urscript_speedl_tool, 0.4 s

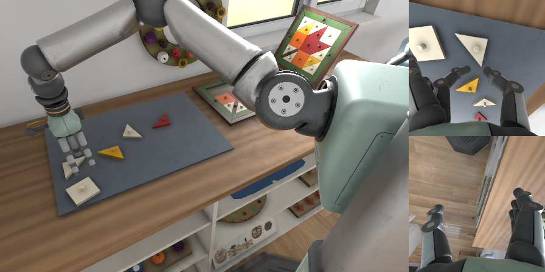R 618 399 702, 1 100 -1, -74 1 67, 126, tips 0 -75 145, 23 74 147, 0 74 147, -23 74 147. L -371 579 573, 1 100 1, -56 -1 83, 23, tips 0 21 145, 23 -103 129, 0 -20 146, -23 -98 133. Base. Camera 646, 2 67 74, 100 -3 0

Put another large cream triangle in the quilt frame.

speedl(in_tool([0.000, 0.000, 0.000, 0.00, 0.00, 0.00]), a=5) # right
rq_move(0) # right
set_thumb([0.000, 0.000, 0.000]) # right
set_index([0.000, 0.000, 0.000]) # right
set_middle([0.000, 0.000, 0.000]) # right
set_ring([0.000, 0.000, 0.000]) # right
speedl(in_tool([0.067, -0.006, 0.020, 0.01, 0.01, -0.13]), a=5) # left
rq_move(209) # left
set_thumb([0.000, 0.000, 0.000]) # left
set_index([0.000, 0.000, 0.000]) # left
set_middle([0.000, 0.000, 0.000]) # left
set_ring([0.000, 0.000, 0.000]) # left
set_base([0.000, 0.000, 0.000])
